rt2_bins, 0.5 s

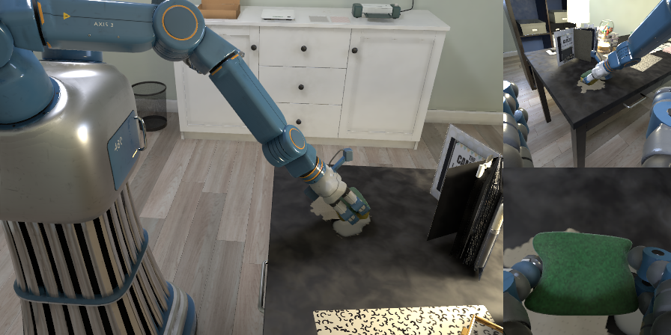R 704 -55 786, 70 13 -70, 27 -96 9, 70, tips 0 -48 116, 15 45 117, -15 45 117. L 373 215 1012, 81 -57 -13, -57 -82 8, 115, tips 0 72 116, 15 -71 117, -15 -71 117. Camera 545 -844 1357, -7 85 -53, 100 8 0

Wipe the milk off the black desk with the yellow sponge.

0 141 107 128 128 128 128 132 128 128 128 128 128 128 128 128 128 128 128 128 128 128 128 0 128 128 128 128 128 128 128 128 128
